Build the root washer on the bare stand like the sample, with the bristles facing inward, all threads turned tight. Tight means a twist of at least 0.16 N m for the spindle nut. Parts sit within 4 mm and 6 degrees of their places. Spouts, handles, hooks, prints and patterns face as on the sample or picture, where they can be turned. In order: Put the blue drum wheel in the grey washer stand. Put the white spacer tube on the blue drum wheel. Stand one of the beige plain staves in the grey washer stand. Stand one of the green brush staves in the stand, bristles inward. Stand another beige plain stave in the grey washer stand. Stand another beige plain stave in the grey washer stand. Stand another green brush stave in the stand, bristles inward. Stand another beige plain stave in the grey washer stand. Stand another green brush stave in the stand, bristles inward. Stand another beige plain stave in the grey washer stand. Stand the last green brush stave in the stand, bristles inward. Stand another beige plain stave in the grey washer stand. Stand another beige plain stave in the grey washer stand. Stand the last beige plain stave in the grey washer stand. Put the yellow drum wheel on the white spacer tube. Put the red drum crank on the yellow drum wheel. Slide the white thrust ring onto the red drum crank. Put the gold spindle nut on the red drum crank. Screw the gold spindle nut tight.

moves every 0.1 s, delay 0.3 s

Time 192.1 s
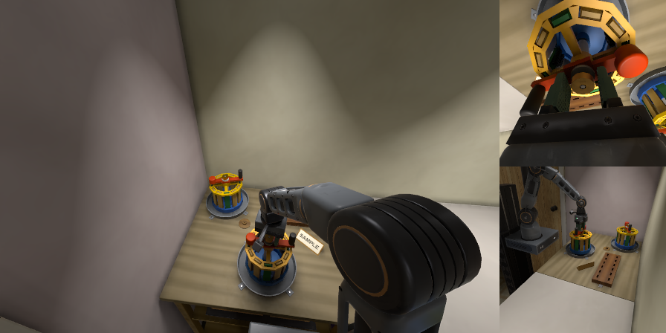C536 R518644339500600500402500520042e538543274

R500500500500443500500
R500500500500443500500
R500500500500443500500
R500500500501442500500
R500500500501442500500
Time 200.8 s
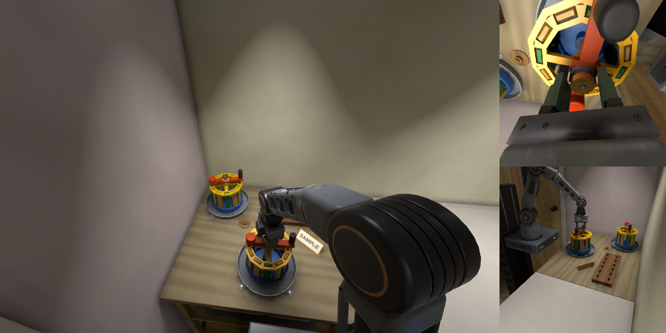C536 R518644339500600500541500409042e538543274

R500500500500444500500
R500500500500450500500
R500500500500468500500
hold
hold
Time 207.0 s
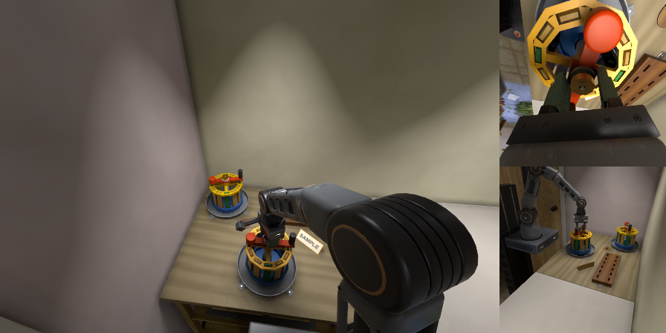C536 R518644339501600500463500593042e538543274

R500500500500442500500
R500500500500442500500
R500499500500443500500
R500500500500443500500
R500500500500442500500
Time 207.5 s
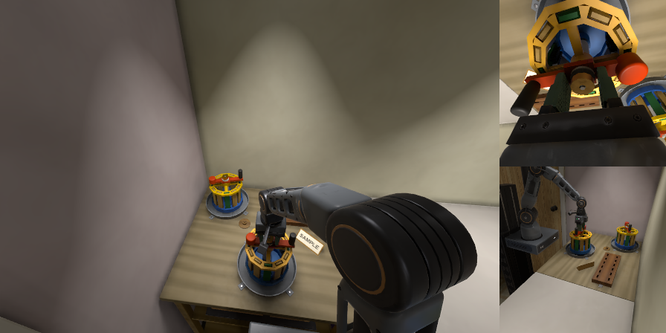C536 R519645339501600500401501515042e538543274

R500500500500442500500
R500500500500442500500
R500500500500442500500
R500500500500442500500
R500500500500443500500
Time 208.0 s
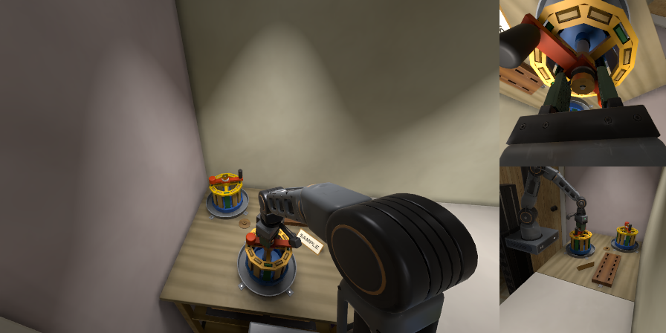C536 R518644339501600500446500416042e538543274

R500500500500443500500
R500500500500442500500
R500500500500445500500
R500500500500450500500
R501500500500463500500
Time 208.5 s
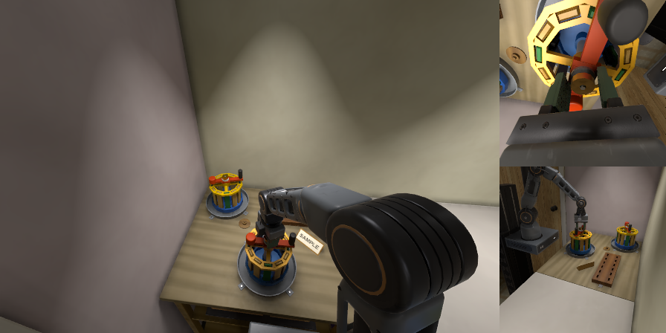C536 R518644339501600500535500407042e538543274

R501500500500482500500
hold
hold
R500499500500500500460
R500499500500500500460
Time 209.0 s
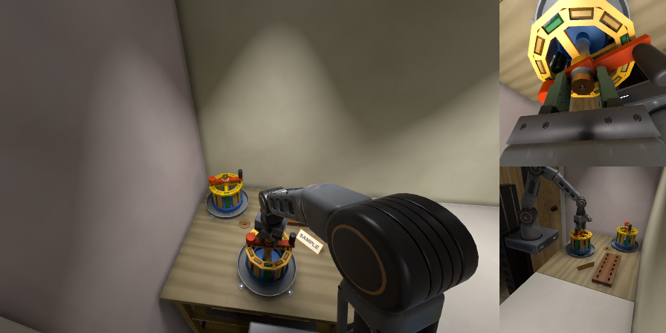C536 R519645339500600500589500455042e538543274

R500500500500500500460
R500500500500500500463
hold
hold
R500501500500510500500
R500501500500527500500
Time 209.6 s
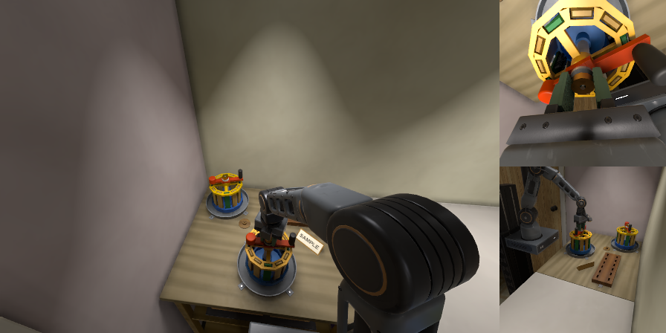C536 R519644339501600500589500455031e538543274

R500501500500543500500
R500501500500552500500
R500501500500557500500
R500501500500558500500
R500501500500558500500
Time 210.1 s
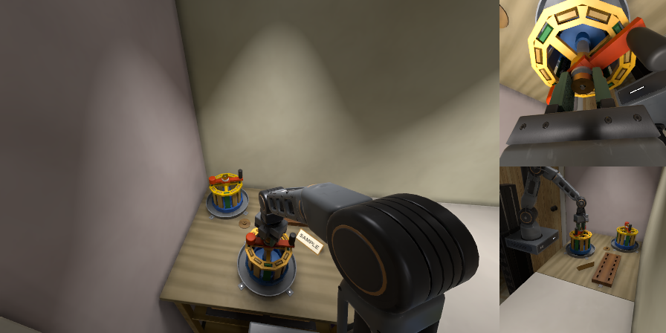C536 R519644339501600500576500435030e538543274

R500501500500558500500
R500501500500558500500
R500501500500558500500
R500501500500557500500
R500501500500558500500
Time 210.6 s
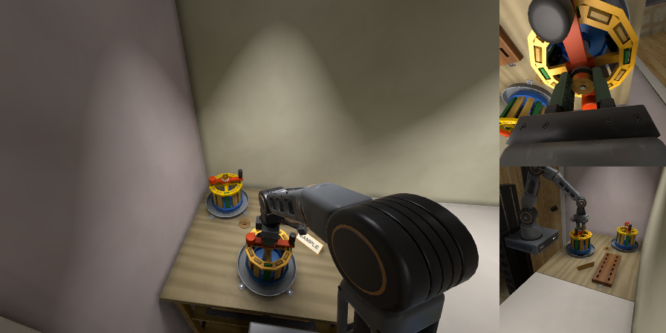C536 R519644339501600500474500403030e538543274

R500501500500558500500
R500501500500558500500
R500501501500558500500
R500501501500558500500
R500501501500558500500
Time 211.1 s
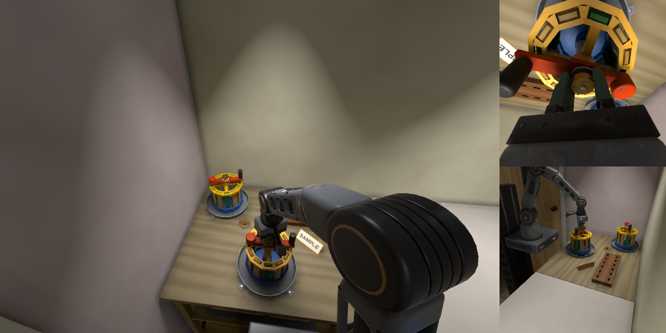C536 R519644339501600500407500464030e538543274

R500501500500558500500
R500501500500558500500
R500501500500558500500
R500501500500558500500
R500501500500558500500
